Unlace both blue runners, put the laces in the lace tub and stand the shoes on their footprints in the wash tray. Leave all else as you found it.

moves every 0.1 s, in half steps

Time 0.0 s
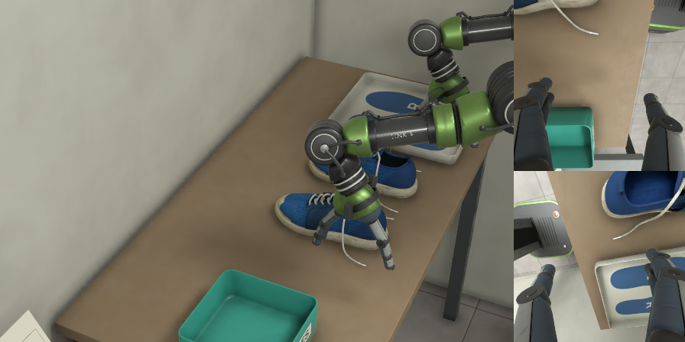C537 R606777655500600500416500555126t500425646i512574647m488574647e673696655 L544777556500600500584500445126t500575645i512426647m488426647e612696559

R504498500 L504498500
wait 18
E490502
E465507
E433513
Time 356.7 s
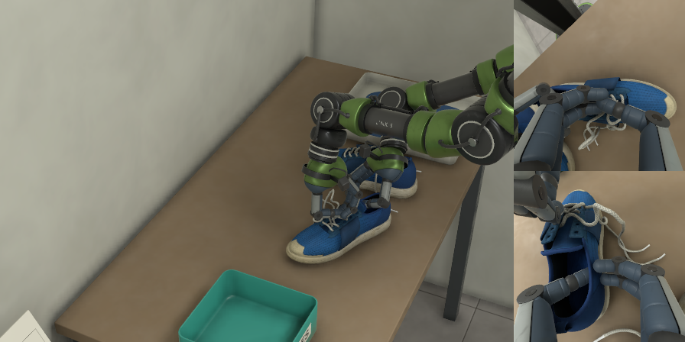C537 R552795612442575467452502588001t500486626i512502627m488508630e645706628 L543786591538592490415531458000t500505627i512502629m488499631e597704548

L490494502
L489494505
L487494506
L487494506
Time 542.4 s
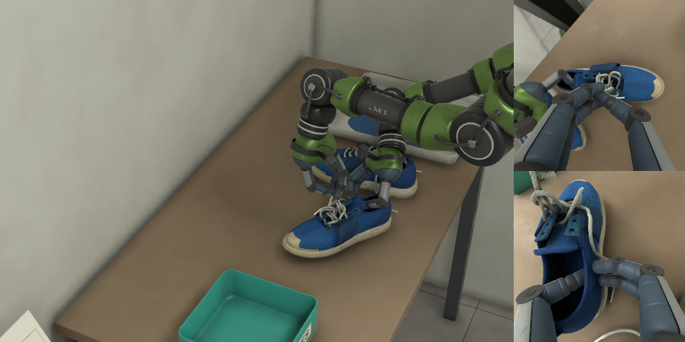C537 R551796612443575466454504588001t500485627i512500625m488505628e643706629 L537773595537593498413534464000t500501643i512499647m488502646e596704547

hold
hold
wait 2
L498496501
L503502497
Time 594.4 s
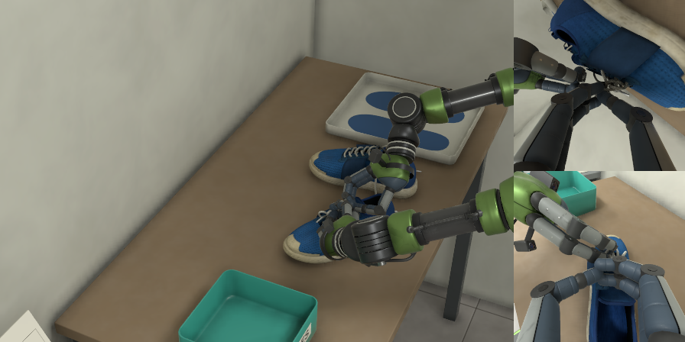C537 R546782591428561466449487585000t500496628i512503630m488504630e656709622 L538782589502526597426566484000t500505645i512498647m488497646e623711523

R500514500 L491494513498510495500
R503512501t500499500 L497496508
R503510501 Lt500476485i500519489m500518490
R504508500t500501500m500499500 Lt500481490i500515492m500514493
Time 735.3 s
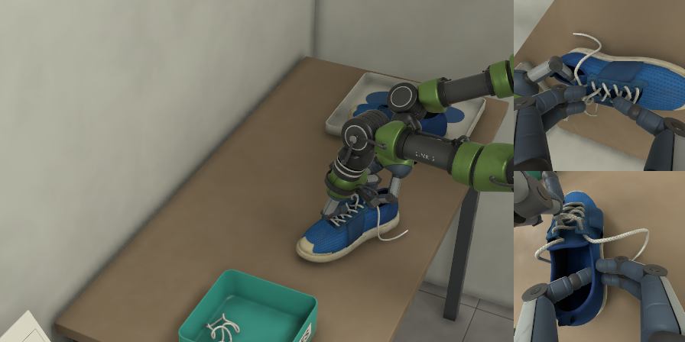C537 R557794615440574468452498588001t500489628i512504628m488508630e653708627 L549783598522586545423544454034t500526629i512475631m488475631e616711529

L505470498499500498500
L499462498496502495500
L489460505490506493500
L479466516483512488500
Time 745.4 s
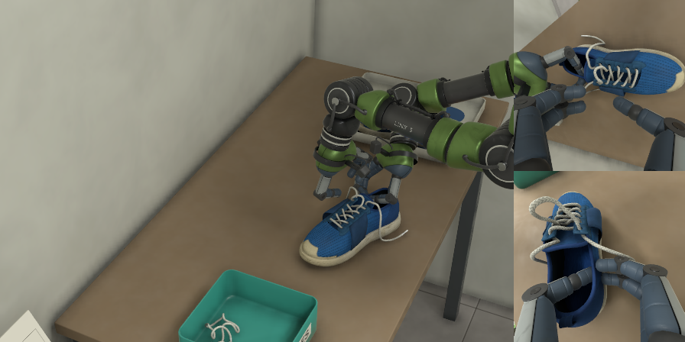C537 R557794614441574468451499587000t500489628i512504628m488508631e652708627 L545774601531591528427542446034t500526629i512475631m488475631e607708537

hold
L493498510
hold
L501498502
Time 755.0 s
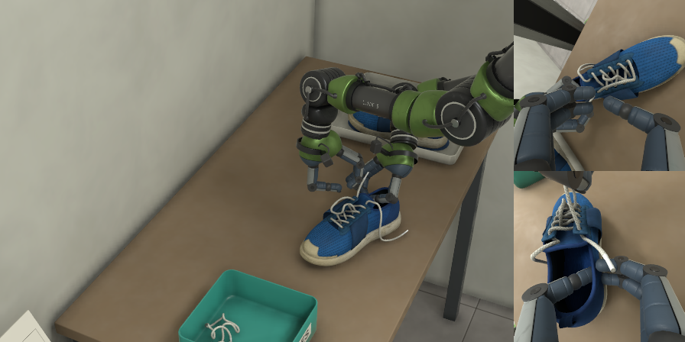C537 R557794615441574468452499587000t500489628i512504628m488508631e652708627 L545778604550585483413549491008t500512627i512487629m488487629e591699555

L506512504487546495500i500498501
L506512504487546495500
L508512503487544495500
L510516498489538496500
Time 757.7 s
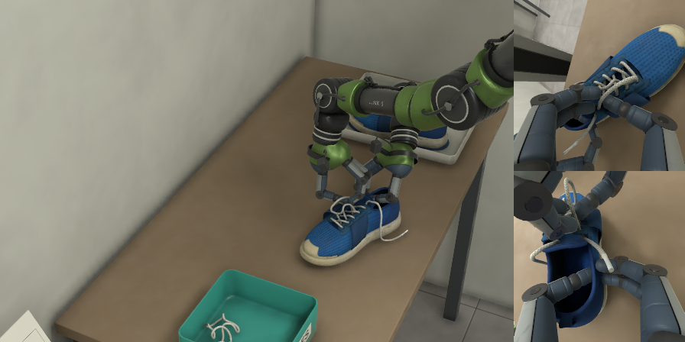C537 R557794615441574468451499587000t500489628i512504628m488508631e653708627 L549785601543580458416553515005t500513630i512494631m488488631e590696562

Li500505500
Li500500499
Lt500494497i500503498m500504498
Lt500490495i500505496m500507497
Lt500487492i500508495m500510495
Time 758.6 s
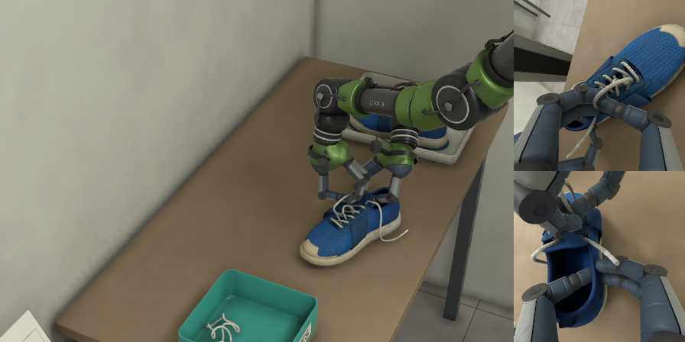C537 R557794615441574468452499587000t500489628i512504628m488508631e652708627 L549786601543580458416553515000t500505626i512500628m488494628e590696562

Lt500497499i500504499
hold
L499496498t500496498m500503499
L498490496
L497482493
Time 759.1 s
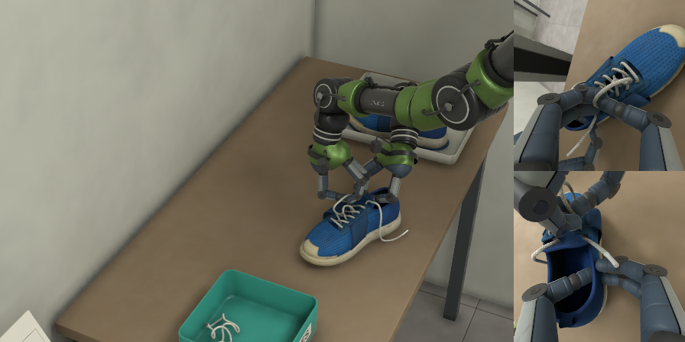C537 R557794615441574468452499587000t500489628i512504628m488508631e653708627 L549785601543580458416553515000t500506627i512500629m488494629e591696562

L494472492
L491464489i500505498
L488454483
L489446476t500495498
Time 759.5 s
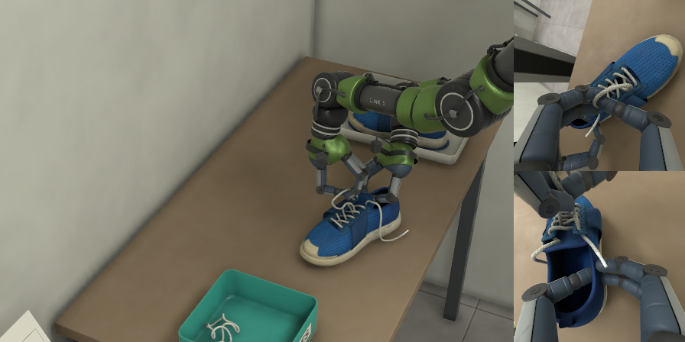C537 R557794615441574468452499587000t500489628i512504628m488508631e653708627 L548781600543580458416553515000t500506627i512500629m488494629e592698559

L490438467
L494432457m500504498
L498426446t500495497
L504426430
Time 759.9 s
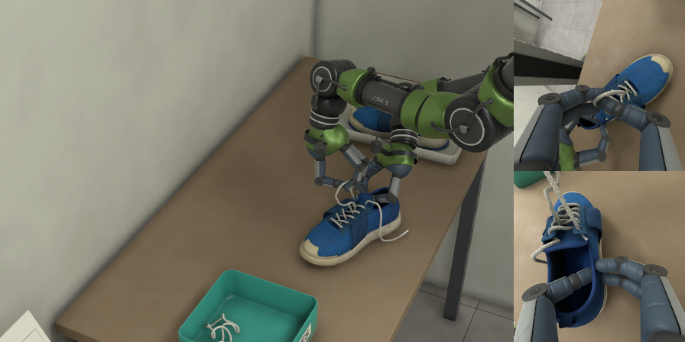C537 R557794615441574468452499587001t500489628i512504628m488508631e653708627 L546770594543580458416552515000t500506628i512500630m488494630e596702552

L510432425t500494496i500506497m500505497
L510454440t500492495i500507496m500506497
L509474465t500491494i500508495m500507496
hold
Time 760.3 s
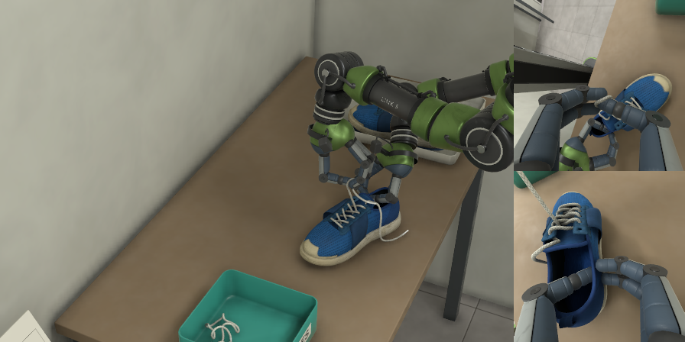C537 R557794615441574468452499587000t500489628i512504628m488508631e652708627 L548762584543580459416553515000t500506628i512501630m488495629e601706545

Li500508495m500507496
L497496499t500489492i500509494m500508495
Lt500488491i500510493m500509494
Lt500486489i500511492m500510493
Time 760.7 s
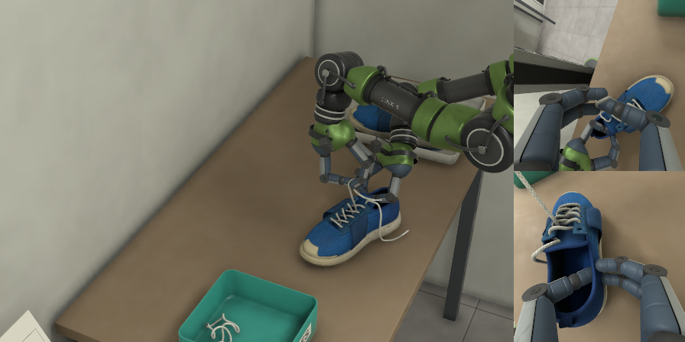C537 R557794615441574468452499587000t500489628i512504628m488508631e653708627 L548761584543580458417553515000t500505627i512501630m488496629e601706545

Lt500486490m500510494
Lt500487490
hold
hold
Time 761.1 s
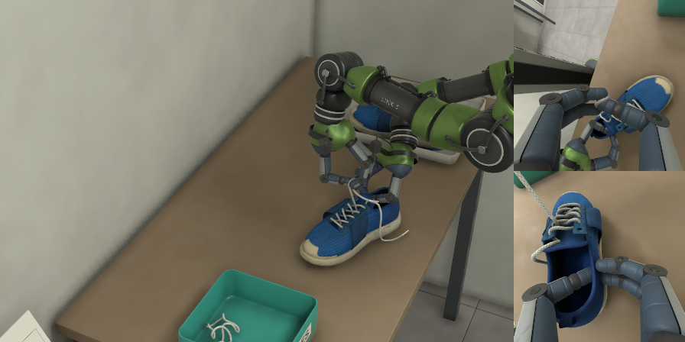C537 R557794615441574468452499587000t500489628i512504628m488508631e653708627 L548761584543580458417553515000t500505627i512501629m488496628e601706545

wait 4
Lt500488491i500510493m500509495
L500500500t500496496i500501497m500501498
L501502502t500511501i500489500m500488501
L504500505t500519502i500478502m500479502
L504488509t500520503i500480501m500479502
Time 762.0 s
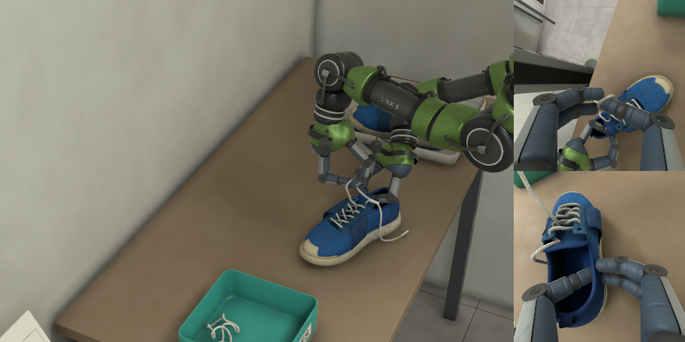C537 R557794615441574468452499587001t500489628i512504628m488508631e652708627 L548761584543580458416553515005t500513628i512493629m488488629e601706545

L503474512500498500500t500515502i500482501
L497470519503492501500t500507501m500494501
L493476523505484502500t500502500
L491494524508474503500
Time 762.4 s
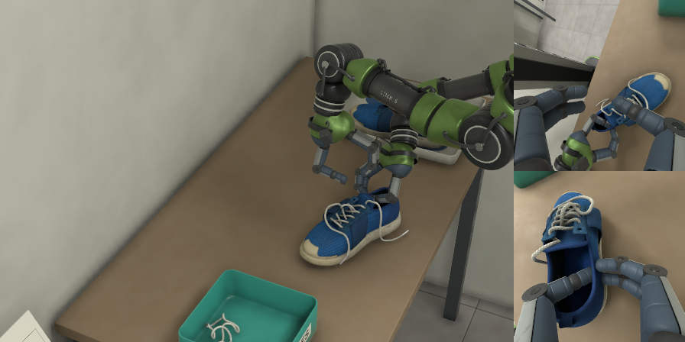C537 R557794615441574468452499587001t500489628i512504628m488508631e652708627 L548758587544581461416552513034t500526630i512476630m488475631e600705546

L491510524511464504500
L493522523511458506500
L494528525513456505500
L494530525513454505500
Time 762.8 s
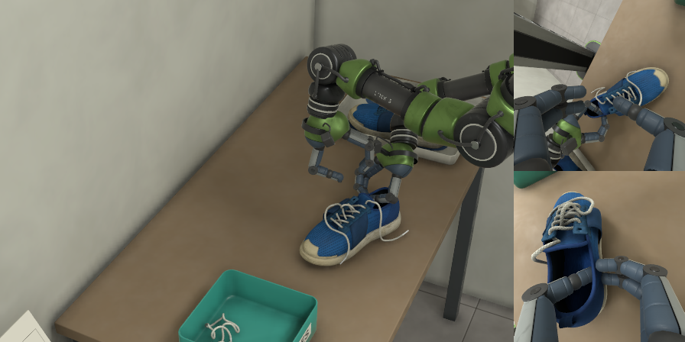C537 R557794615441574468452499587001t500489628i512504628m488508631e652708627 L546760591549584475413550498034t500526629i512475630m488474631e598704547

L494530525513454505500
L494530525514454507500
L494530525514454507500
L495532524514456507500
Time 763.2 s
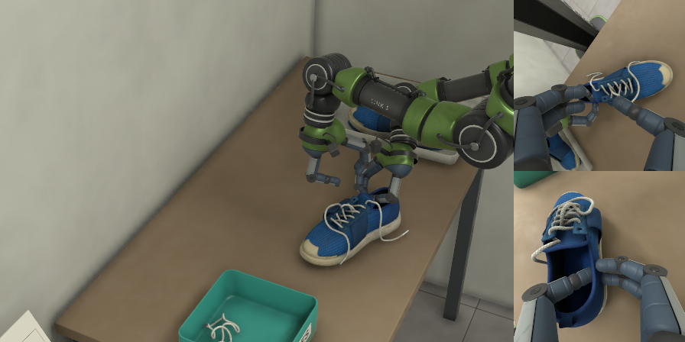C537 R557794615441574468452499587001t500489628i512504628m488508631e653708627 L545764595550586492414548482034t500526629i512475630m488474631e597704546

L495530524514456507500
L495530524514454507500
L494530525513454505500
L495532524513454505500
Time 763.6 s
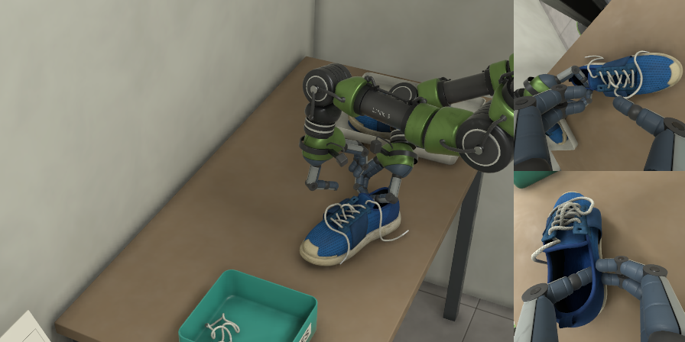C537 R557794615441574468452499587001t500489628i512504628m488508631e652708627 L544770600546588513420547462034t500526629i512475630m488474631e598705544

L495530522511458506500
L498522516509468505500
hold
hold
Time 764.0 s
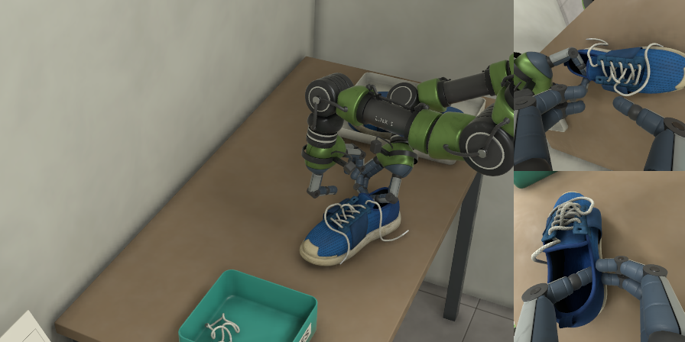C537 R557794615441574468452499587001t500489628i512504628m488508631e652708627 L544774603540588526428548450034t500526629i512475630m488474631e600706543

hold
hold
hold
L497504499494486501500t500492500i500508500m500509499
L496510500487472501500t500498499i500501500m500502499
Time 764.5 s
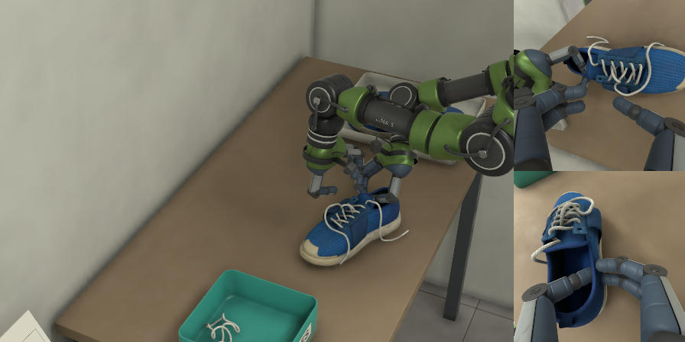C537 R557794615441574468452499587001t500489628i512504628m488508631e652708627 L543774603539588527429548448032t500525629i512476630m488476631e600706543

L493514499483460501500t500493496i500505498m500506497
L493516499480454500500t500495500i500505500m500505500
L493518499480452500500t500497501i500504500m500504500
L493518499480452500500t500498502i500504501m500503501
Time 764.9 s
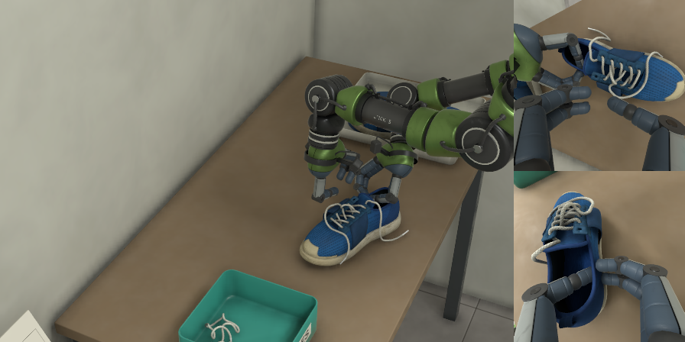C537 R557794615441574468452499587001t500489628i512504628m488508631e652708627 L542777603533591526443541429019t500518628i512482630m488482630e598705545

L493518499478452501500t500496501i500504501m500504501
L493516499478452501500t500496498i500503499m500503499
L493518499478452501500t500489494i500508496m500508496
L493516499480452500500t500498499i500502499m500502499
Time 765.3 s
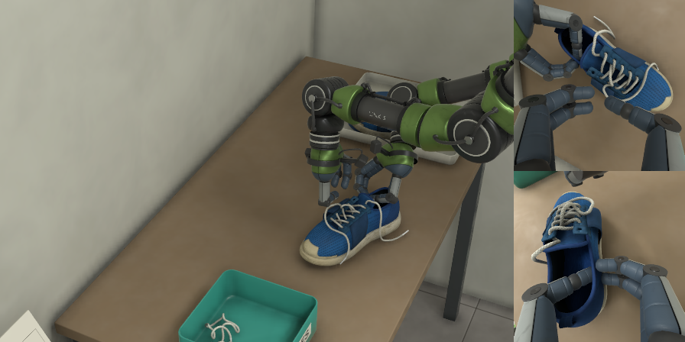C537 R557794615441574468452499587001t500489628i512504628m488508631e652708627 L541780603526594524465532412011t500514627i512486629m488486629e595703549

L493516499480454500500t500495498i500505499m500504499
L493516499480454500500t500502503i500499502m500499502
L493518499478454501500t500503503i500498502m500499502
L494518501481454502500m500498502
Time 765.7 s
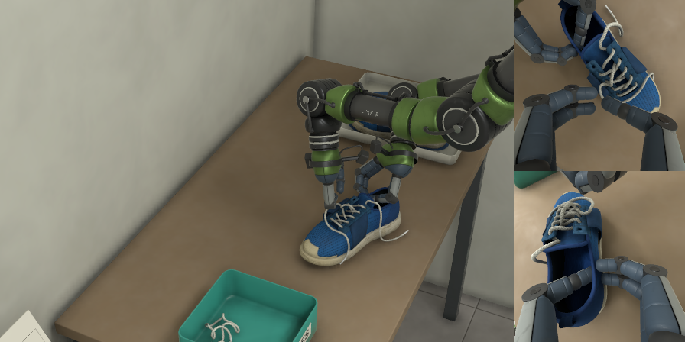C537 R557794615441574468452499587001t500489628i512504628m488508631e653708627 L539783603520596519489522403007t500512628i512488630m488488629e591700553

L496524502483462501500
L499528503487472501500
L503536503
L506538504
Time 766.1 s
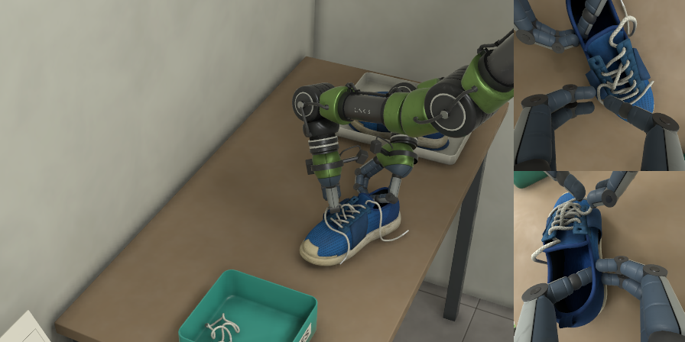C537 R557794615441574468452499587001t500489628i512504628m488508631e653708627 L539787603516598515506514401010t500514629i512487631m488487630e586696558

L506530504
L503516503500498500500
hold
Lt500501501
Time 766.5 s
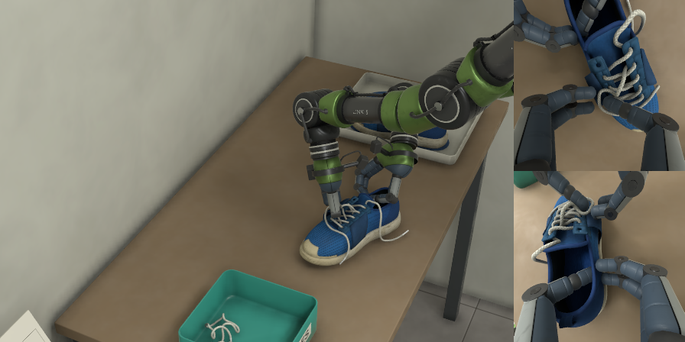C537 R557794615441574468452499587000t500489628i512504628m488508631e653708627 L539790604516598514508513401010t500514629i512487630m488487630e584694560

hold
R506514499 Lt500502501
Lt500496501i500504501m500505500
hold
Li500504501m500505500
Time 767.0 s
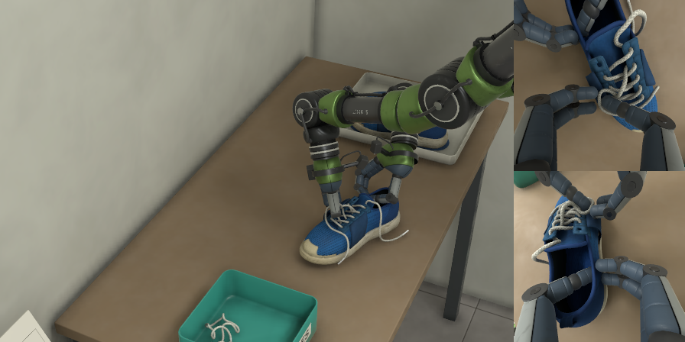C537 R557794615441574468451499587000t500489628i512504628m488508631e653708627 L539790604516598515508513401004t500511630i512490630m488490631e584694560

Lt500495500i500504501m500505500
Lt500495500i500505500m500505500
Lt500495500i500505500m500505500
L502504499t500495500i500505500m500506500
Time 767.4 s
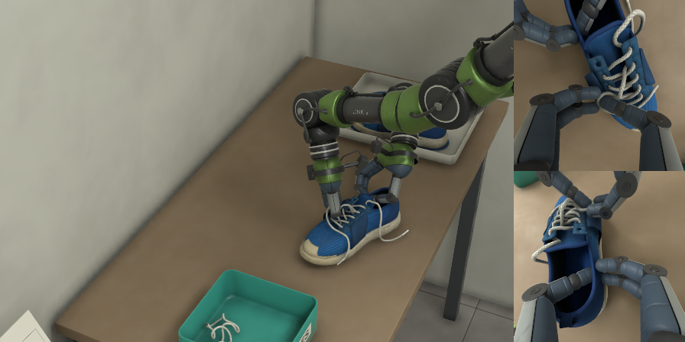C537 R557794615441574468452499587000t500489628i512504628m488508631e653708627 L539790604516598514508513401000t500508630i512494631m488494632e584694560

Lt500499499i500505500m500506499
Li500506500
Lt500498498i500503499m500502498
Lt500491495i500504497m500506496
Lt500485490i500508494m500510493
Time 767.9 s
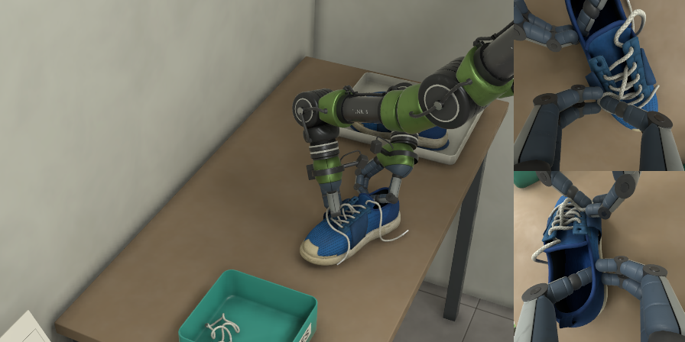C537 R557794615441574468452499587001t500489628i512504628m488508631e652708627 L539790604516598514508513401000t500509630i512496631m488496631e584694560

Lt500481486i500512492m500514490
hold
Lt500485489
hold
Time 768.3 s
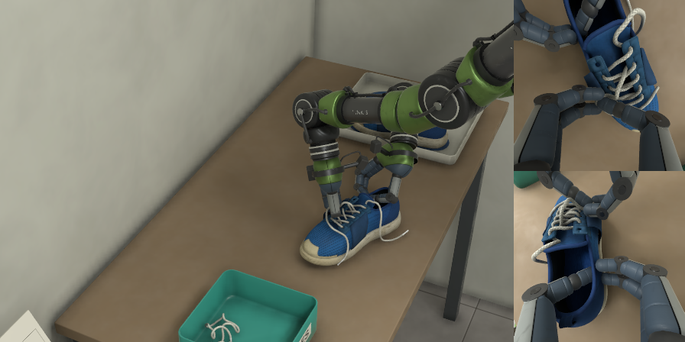C537 R557794615441574468452499587001t500489628i512504628m488508631e652708627 L539791604516598515508513401000t500505628i512497629m488497630e584694560

hold
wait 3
L501500502506504504500
L500494509517510512500
L499490518526516519500
